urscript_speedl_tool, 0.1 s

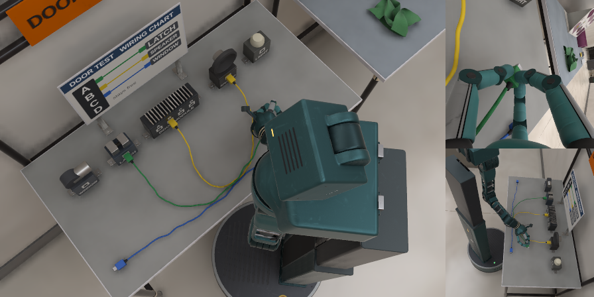R 159 1369 636, 26 48 84, 90 -43 -4, 8, tips 0 -19 151, 0 0 149, -16 9 151. Base. Camera 1445, -1 94 33, 100 1 0

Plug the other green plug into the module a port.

speedl(in_tool([0.055, -0.227, -0.129, 0.54, 0.42, -0.34]), a=5)
rq_move(224)
set_thumb([0.000, 0.000, 0.000])
set_index([0.000, 0.000, 0.000])
set_middle([0.000, 0.000, 0.000])
set_base([0.000, 0.000, 0.00])
